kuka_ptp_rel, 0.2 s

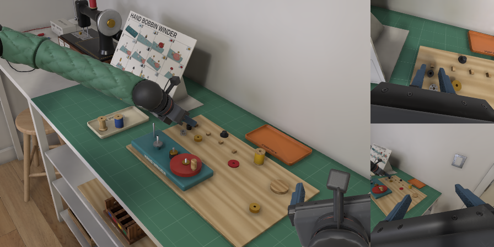R joints 13 56 20 138 -114 60 -10, 626 -396 300, 89 42 -17, 45 -79 43, 110. L joints 103 48 -112 110 -134 52 75, 880 194 43, 72 -10 -68, -14 -99 0, 32. Torso joints 498. Camera 129 -547 716, 59 60 -54, 71 -70 1

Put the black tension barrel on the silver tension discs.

L: PTP_REL {A1 -0.94, A2 0.01, A3 0.12, A4 -0.22, A5 -0.43, A6 -0.39, A7 0.25}
